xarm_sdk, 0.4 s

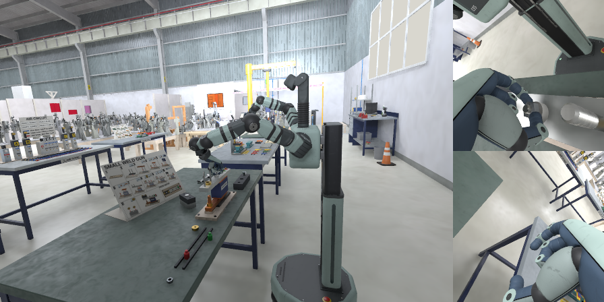R 509 -410 314, 0 0 -100, 98 -20 0, 26, tips 13 13 91, 13 66 91, 5 37 62, -8 34 55. L 482 349 163, 2 -1 -100, 66 75 0, 6, tips 16 -27 90, 16 -53 93, 6 -37 53, -9 -36 47. Base. Camera 51 1452 518, 31 -93 -19, -95 -31 -6
right.set_servo_cartesian([509.4, -409.8, 313.7, 179.8, 0.0, 78.6])
right.set_gripper_position(272)
right.move_thumb(13.1, 12.8, 90.6)
right.move_index(13.2, 65.8, 91.1)
right.move_middle(5.2, 36.6, 62.1)
right.move_ring(-8.4, 33.8, 55.5)
left.set_servo_cartesian([482.3, 349.4, 163.5, 179.7, 1.0, 138.7])
left.set_gripper_position(60)
left.move_thumb(15.6, -26.8, 90.4)
left.move_index(15.5, -52.8, 92.7)
left.move_middle(5.6, -37.5, 53.3)
left.move_ring(-8.7, -35.6, 47.0)
base.move(0.0, 0.0, 0.0)

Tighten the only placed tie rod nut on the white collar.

right.set_servo_cartesian([509.4, -409.0, 314.0, 179.8, 0.1, 78.6])
right.set_gripper_position(273)
right.move_thumb(12.7, 12.5, 90.6)
right.move_index(13.1, 65.8, 91.0)
right.move_middle(5.2, 37.0, 62.0)
right.move_ring(-8.4, 33.8, 55.6)
left.set_servo_cartesian([481.6, 351.1, 162.1, 179.5, -0.3, 91.7])
left.set_gripper_position(0)
left.move_thumb(15.9, -39.6, 83.7)
left.move_index(18.0, -36.0, 83.0)
left.move_middle(5.6, -37.0, 53.6)
left.move_ring(-8.7, -35.6, 46.9)
base.move(0.1, 0.1, 0.0)
